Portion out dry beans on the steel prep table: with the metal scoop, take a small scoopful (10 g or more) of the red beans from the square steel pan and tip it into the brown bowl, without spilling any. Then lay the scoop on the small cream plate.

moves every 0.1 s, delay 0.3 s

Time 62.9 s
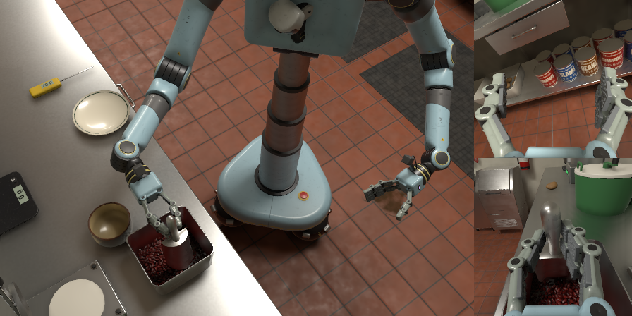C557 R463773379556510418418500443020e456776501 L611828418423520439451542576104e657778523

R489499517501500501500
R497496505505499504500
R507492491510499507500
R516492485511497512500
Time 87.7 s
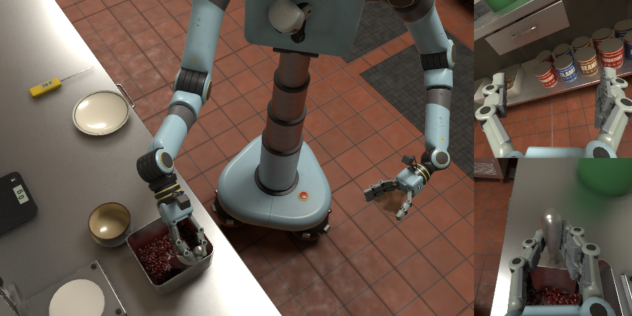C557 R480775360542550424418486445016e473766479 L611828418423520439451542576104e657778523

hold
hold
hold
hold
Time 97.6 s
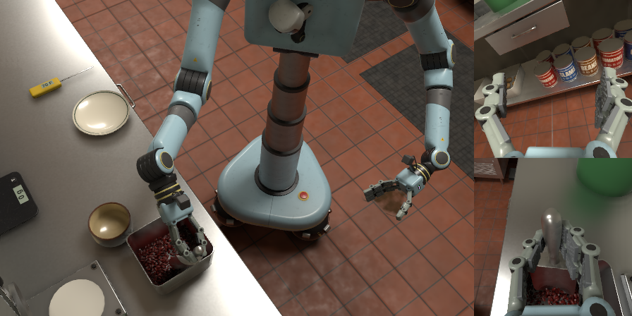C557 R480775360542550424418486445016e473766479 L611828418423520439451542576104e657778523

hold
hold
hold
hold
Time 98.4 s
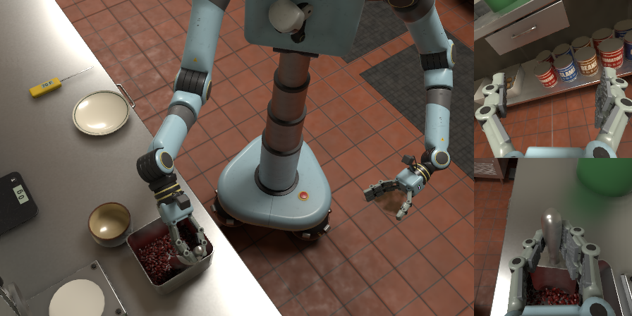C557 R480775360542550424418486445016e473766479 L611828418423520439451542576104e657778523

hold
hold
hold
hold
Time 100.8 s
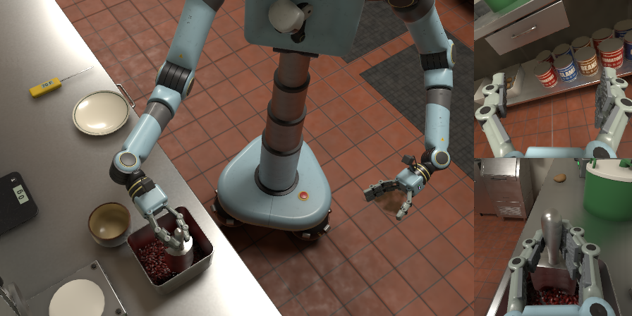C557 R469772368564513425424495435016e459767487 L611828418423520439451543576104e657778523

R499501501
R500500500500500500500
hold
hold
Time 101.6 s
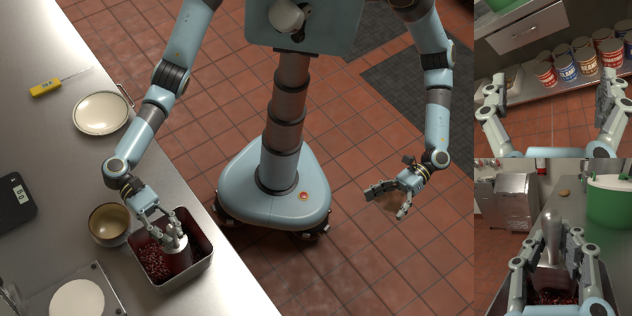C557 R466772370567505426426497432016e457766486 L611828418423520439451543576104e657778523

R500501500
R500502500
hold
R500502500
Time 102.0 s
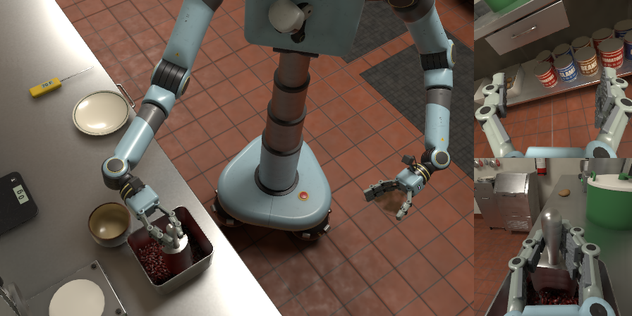C557 R466772370567505426426497432016e457766486 L611828418423520439451543576104e657778523

R500502500
R500502500
R500502500
R500503501
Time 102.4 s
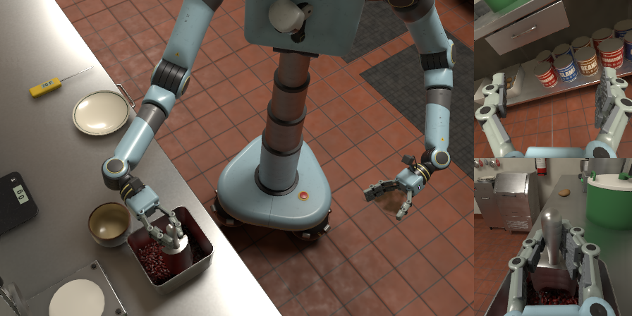C557 R466772370567505426426497432016e457766486 L611828418423520439451543576104e657778523

R500500500
hold
hold
hold
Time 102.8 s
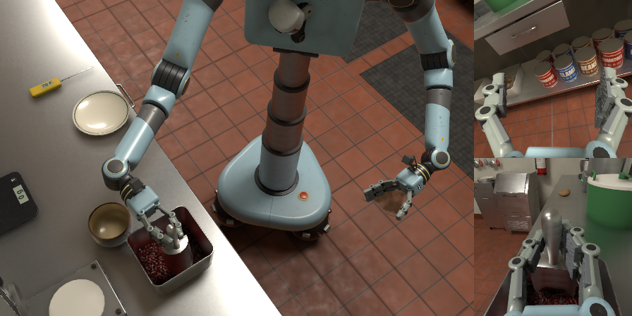C557 R467773370567505426426497432016e457766486 L611828418423520439451543576104e657778523

hold
hold
hold
hold
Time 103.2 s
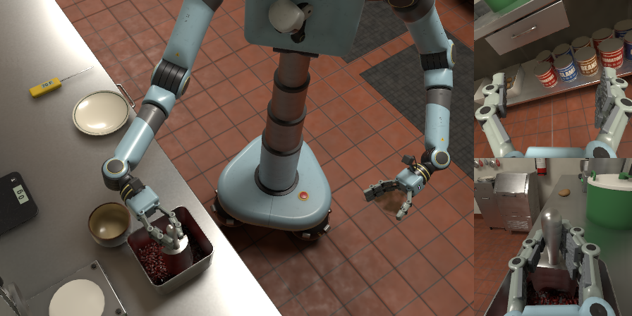C557 R467772370567505426426497432016e457766486 L611828418423520439451543576104e657778523

hold
hold
hold
hold
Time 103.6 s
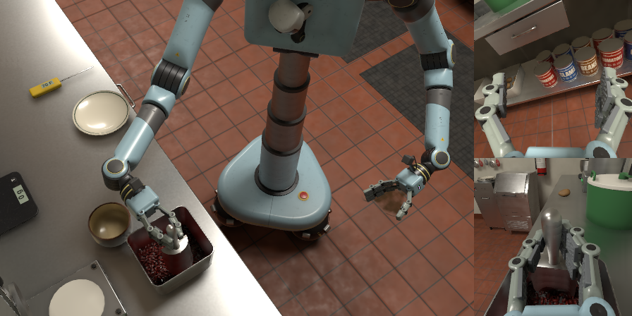C557 R467772370567505426426497432016e457766486 L611828418423520439451543576104e657778523

hold
hold
hold
hold
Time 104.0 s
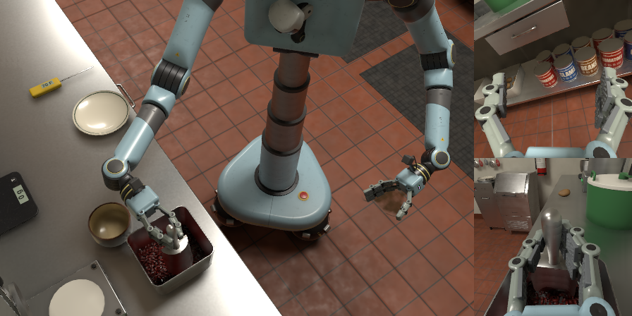C557 R467772370567505426426497432016e457766486 L611828418423520439451543576104e657778523

hold
hold
hold
hold
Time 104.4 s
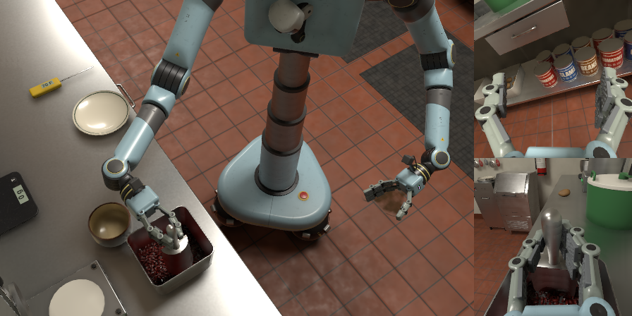C557 R467772370567505426426497432016e457766486 L611828418423520439451543576104e657778523

hold
hold
hold
hold
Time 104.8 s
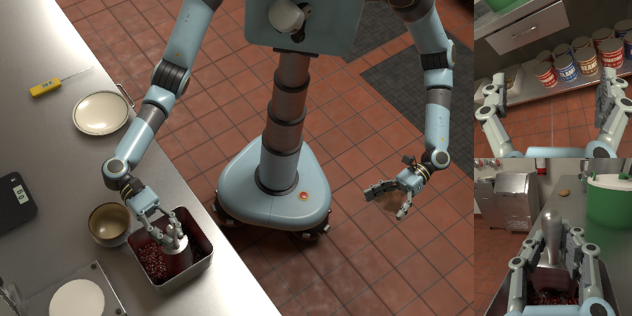C557 R467772370567505426426497432016e457766486 L611828418423520439451543576104e657778523

hold
hold
hold
hold
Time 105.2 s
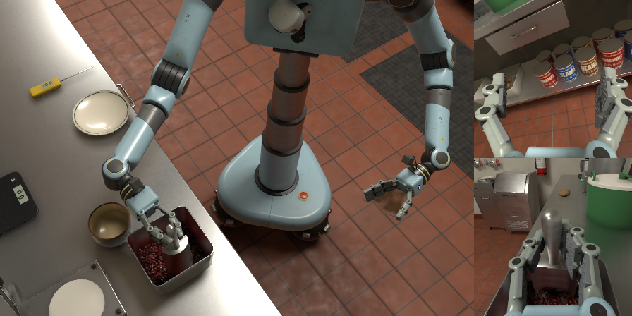C557 R467772370567505426426497432016e457766486 L611828418423520439451543576104e657778523

hold
hold
hold
hold
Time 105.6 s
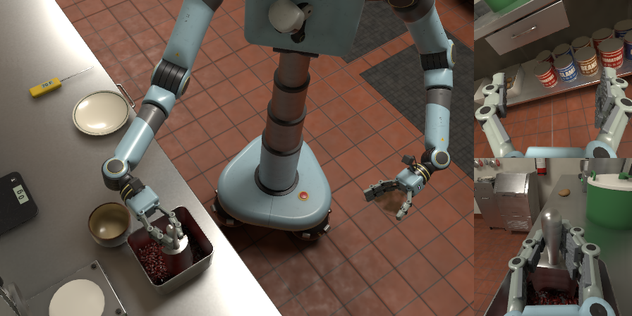C557 R467772370567505426426497432016e457766486 L611828418423520439451543576104e657778523

hold
hold
hold
hold
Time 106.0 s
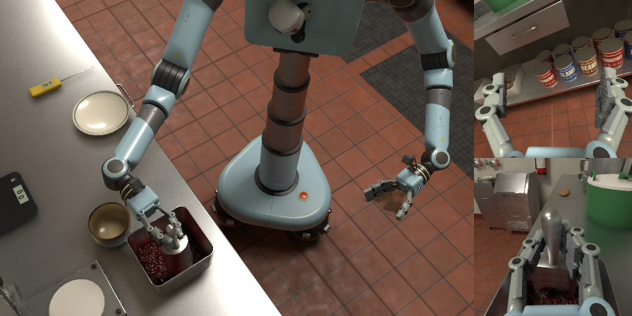C557 R467772370567505426426497432016e457766486 L611828418423520439451543576104e657778523

hold
hold
hold
hold
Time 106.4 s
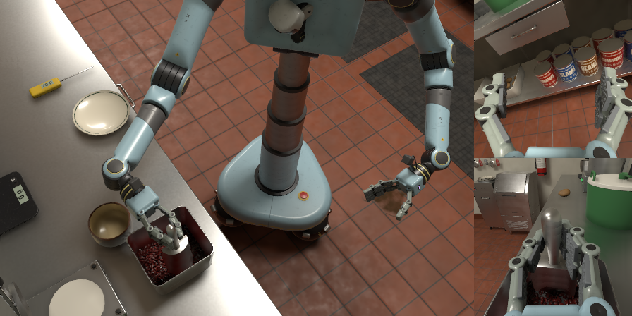C557 R467772370567505426426497432016e457766486 L611828418423520439451543576104e657778523

hold
hold
hold
hold
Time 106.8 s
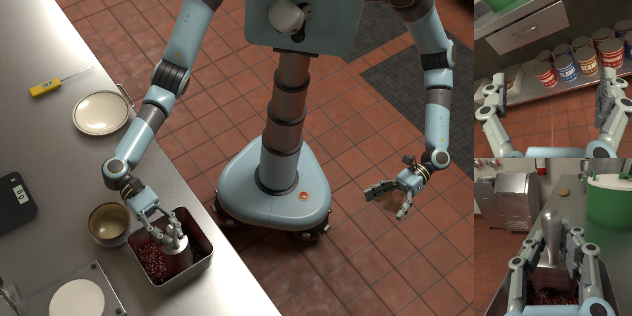C557 R467772370567505426426497432016e457766486 L611828418423520439451543576104e657778523

hold
hold
hold
hold
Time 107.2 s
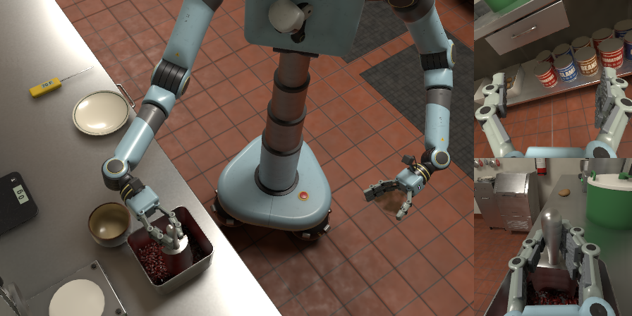C557 R467772370567505426426497432016e457766486 L611828418423520439451542576104e657778523

hold
hold
hold
hold
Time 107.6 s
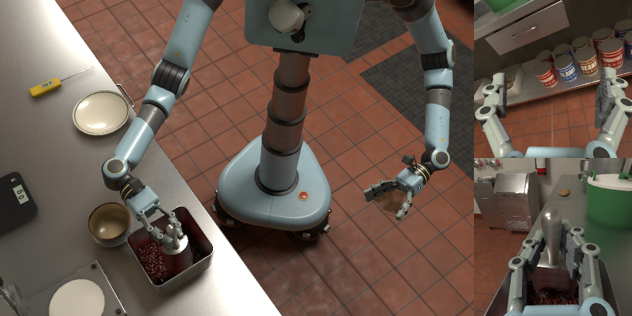C557 R467772370567505426426497432016e457766486 L611828418423520439451543576104e657778523

hold
hold
hold
hold
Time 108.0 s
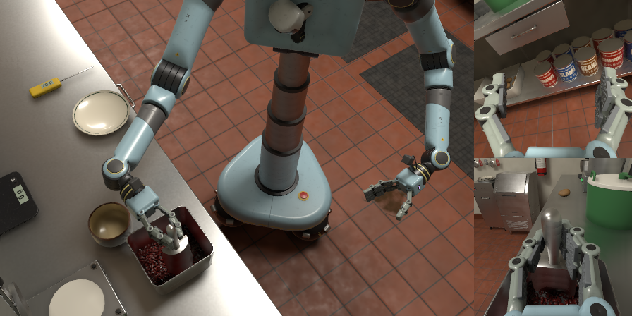C557 R467772370567505426426497432016e457766486 L611828418423520439451543576104e657778523

hold
hold
hold
hold
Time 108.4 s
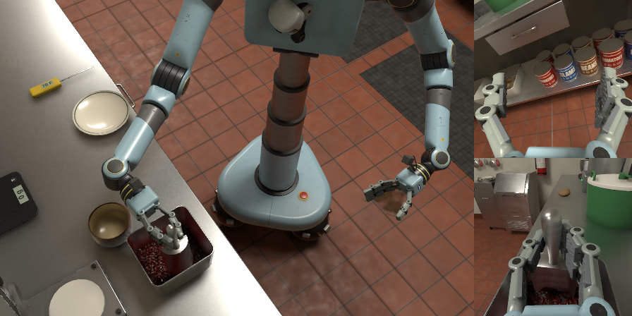C557 R467772370567505426426497432016e457766486 L611828418423520439451543576104e657778523

hold
hold
hold
hold
hold
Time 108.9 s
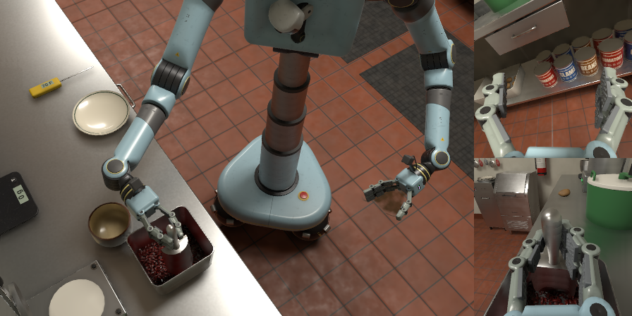C557 R467772370567505426426497432016e457766486 L611828418423520439451543576104e657778523

hold
hold
hold
hold
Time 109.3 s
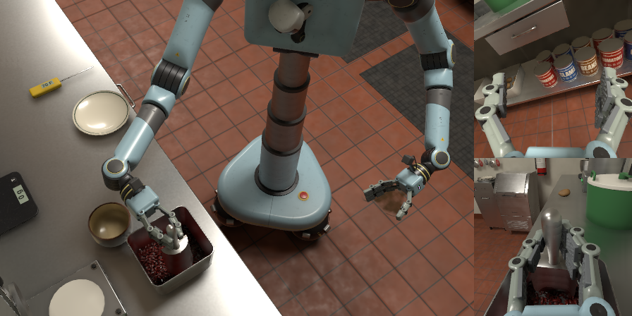C557 R467772370567505426426497432016e457766486 L611828418423520439451543576104e657778523

hold
hold
hold
hold
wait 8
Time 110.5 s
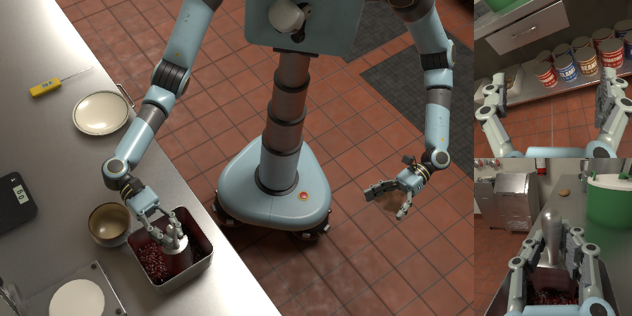C557 R467772370567505426426497432016e457766486 L611828418423520439451543576104e657778523

hold
hold
hold
hold
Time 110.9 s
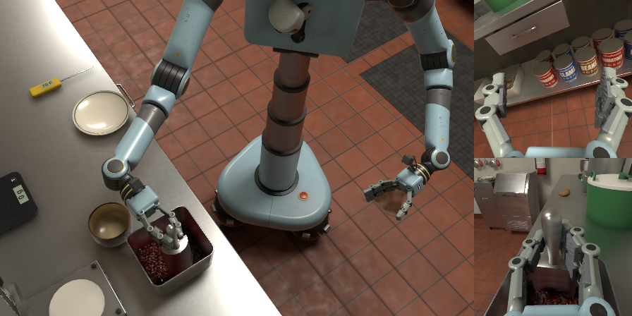C557 R467772370567505426426497432016e457766486 L611828418423520439451543576104e657778523

hold
hold
hold
hold
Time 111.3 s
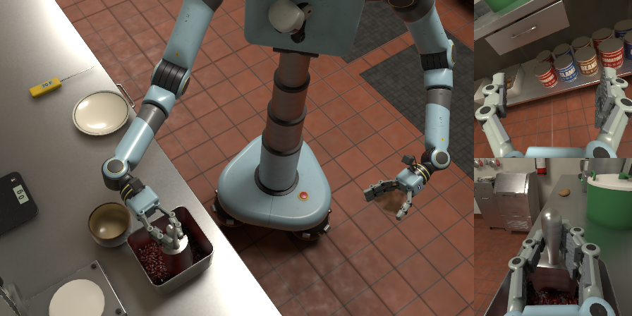C557 R467772370567505426426497432016e457766486 L611828418423520439451543576104e657778523

hold
hold
hold
hold
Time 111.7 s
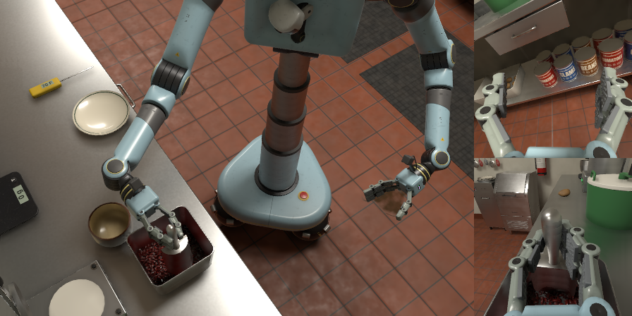C557 R467772370567505426426497432016e457766486 L611828418423520439451543576104e657778523

hold
hold
hold
hold
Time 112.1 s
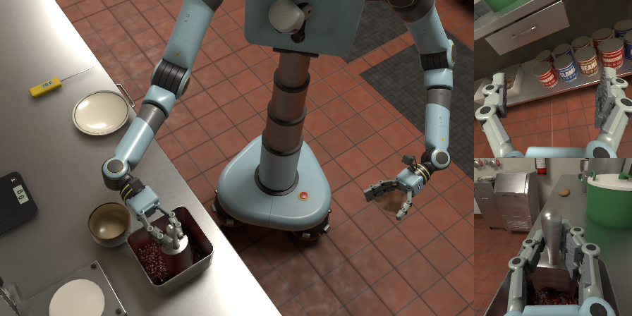C557 R467772370567505426426497432016e457766486 L611828418423520439451543576104e657778523

hold
hold
R496500505499499499500
R492500510498499498500
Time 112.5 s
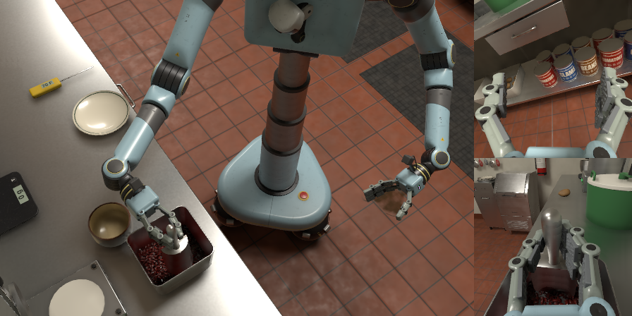C557 R467772370567505426426497432016e457766486 L611828418423520439451543576104e657778523

R488500514497499499500
R487500515498499499500
R487501515
R486500514
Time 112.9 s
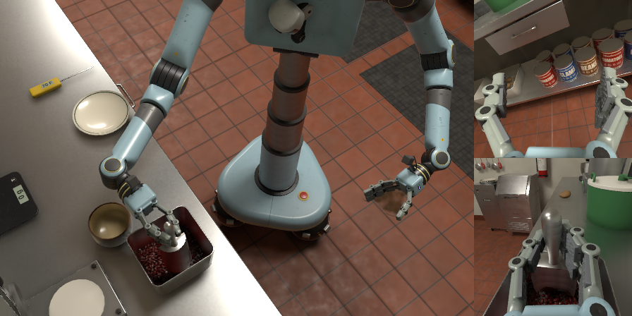C557 R464772373568503427427497432016e455767488 L611828418423520439451542576104e657778523

R486501514
R486500513
R487501514
R489500512501500501500
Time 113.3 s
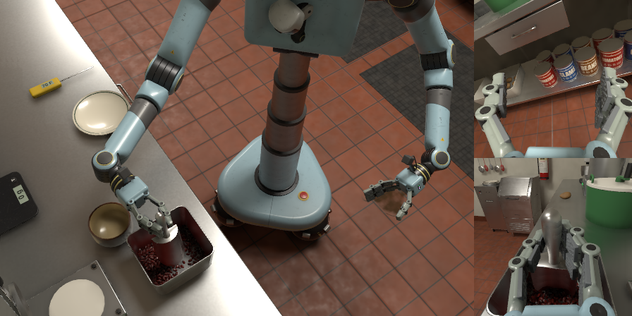C557 R458772378569502427427497431016e451768493 L611828418423520439451542576104e657778523

R498496501506500504500
R509493489510499508500
R518493485511497512500
R521497488509495515500
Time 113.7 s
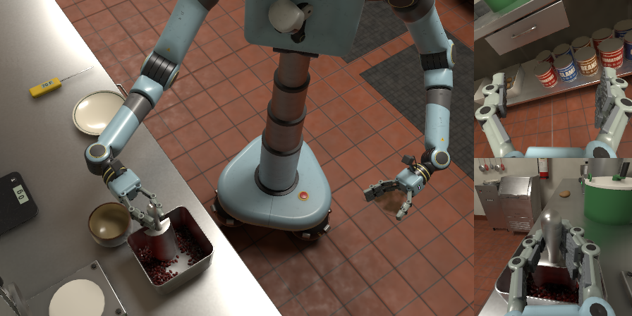C557 R454772382569505427427497431016e448769496 L610828418423520439451543576104e657778523

R521500493508493517500
R520500495508492517500
R521499495508492516500
R521498494507493516500
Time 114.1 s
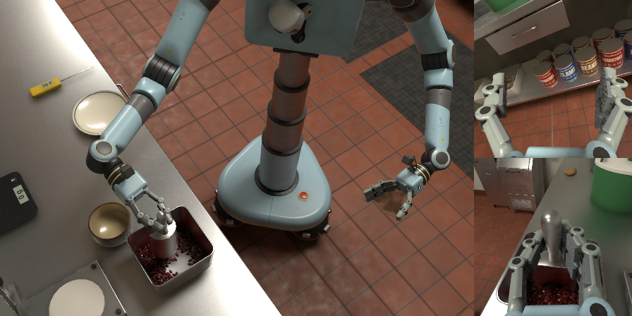C557 R462770377569529434433493426016e452765489 L611828418423520439451543576104e657778523

R521497495507493517500
R520496495508492517500
R520495495508492516500
R519495496508492516500
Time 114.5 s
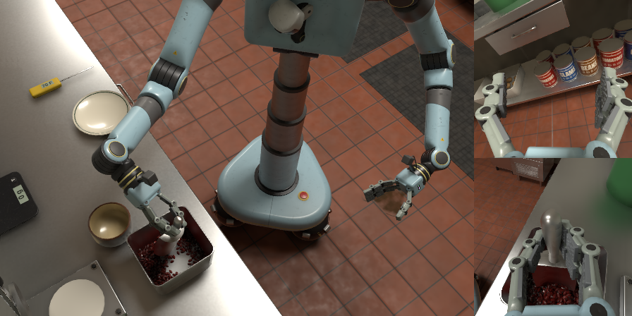C557 R470770375566551445443487419016e458759480 L610828418423520439451543576104e657778523

R518494498508493517500
R516493499508493517500
R515494500508492517500
R514496501508492516500
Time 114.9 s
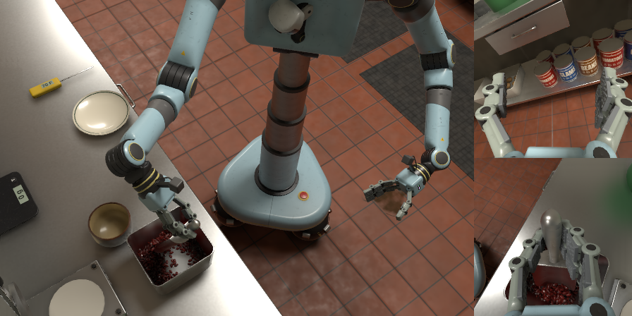C557 R478768373557571459455485412016e466751470 L610828418423520439451542576104e657778523

R513499502507492516500
R511501503507493517500
R509500504508493517500
R507497504508493516500
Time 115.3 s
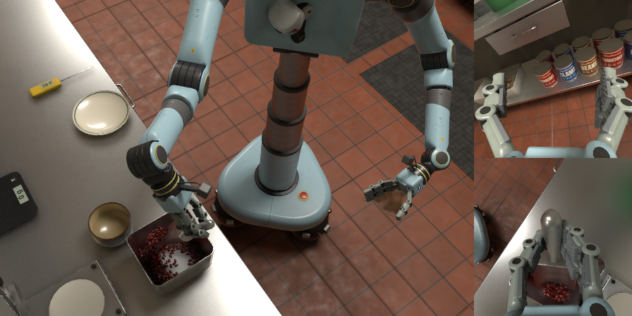C557 R484766373542587473468487406016e475742463 L611828418423520439451542576104e657778523

R504497503505495510500
hold
hold
hold
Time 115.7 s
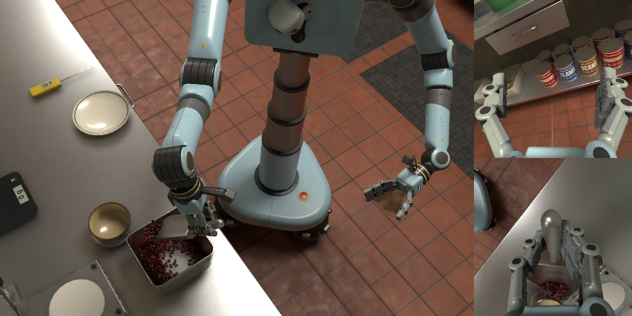C557 R487765374525596486479491403016e482734458 L611828418423520439451542576104e657778523

hold
hold
R500500501500500501500
R500500501
